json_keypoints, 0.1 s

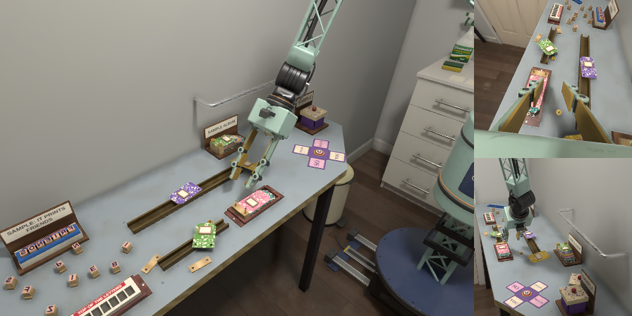R 694 -538 84, 62 3 -78, 6 -100 1, 52. Camera 1249 4 726, -56 -58 -59, -72 69 1
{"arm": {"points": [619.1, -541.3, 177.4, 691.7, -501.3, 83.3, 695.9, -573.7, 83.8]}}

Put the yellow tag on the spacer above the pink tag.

{"arm": {"points": [581.6, -583.3, 173.6, 649.6, -545.7, 77.6, 656.5, -603.3, 77.5]}}
